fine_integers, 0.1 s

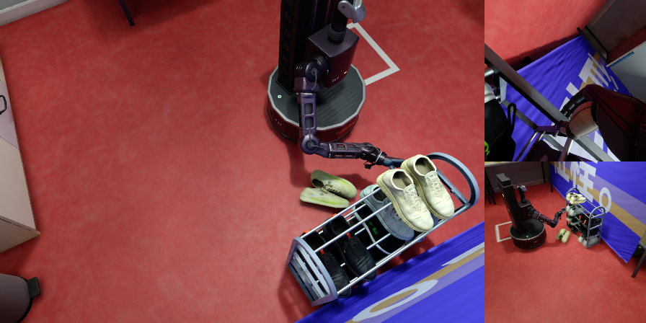R 644 -78 325, 95 -30 3, 30 95 -1, 10, tips 13 27 104, 15 49 105, 4 50 104, -10 50 102, -23 47 92. Base. Camera 727 -904 1743, -38 20 -90, 60 80 -7
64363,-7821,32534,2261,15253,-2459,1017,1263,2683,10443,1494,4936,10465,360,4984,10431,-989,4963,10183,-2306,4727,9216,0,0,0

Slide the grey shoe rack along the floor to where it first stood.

65366,-6587,32589,2383,15246,-2536,0,1871,6374,8351,1690,3336,9774,365,4214,10110,-960,4655,10074,-2313,4720,9217,1,-6,1
